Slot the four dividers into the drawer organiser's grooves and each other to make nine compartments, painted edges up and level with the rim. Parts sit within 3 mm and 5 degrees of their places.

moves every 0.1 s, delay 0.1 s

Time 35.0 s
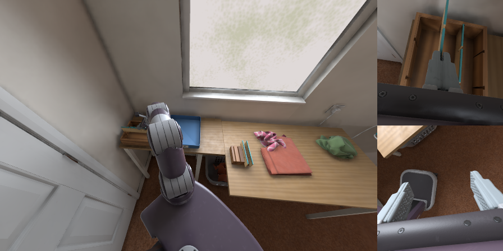C550 R611630225516592535588503452094e550533217 L409679391426568506508500600003e470593341 E547550

L502504498
L500505499
Re500499500 L500504500e500508498
L500504499e501507498
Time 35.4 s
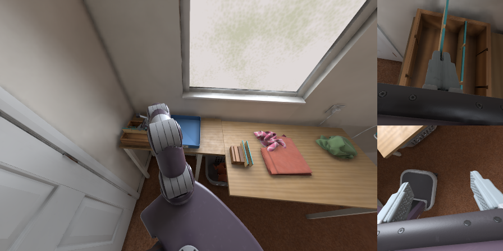C550 R611630225516592535588503452094e551533216 L410682391427568504507501600003e470595341 E547550

L501504499
L501505499501500501500
L501505499
L500505499
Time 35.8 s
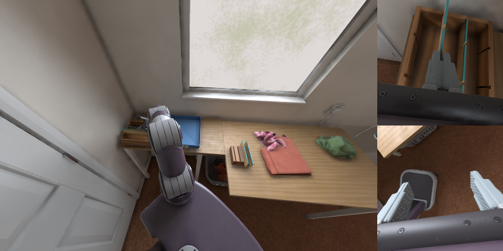C550 R611630225516592535588503452094e551533217 L410685391426567505507501600003e471598341 E547550

L500503499
hold
L501499499
hold
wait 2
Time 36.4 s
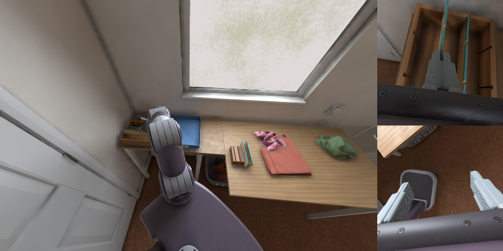C550 R611630225516592535588503452094e551533216 L410686391426567505507501600003e470599341 E547550

hold
hold
L501498499
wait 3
L500506499
L500513499
L500518499500500500500
L501518500
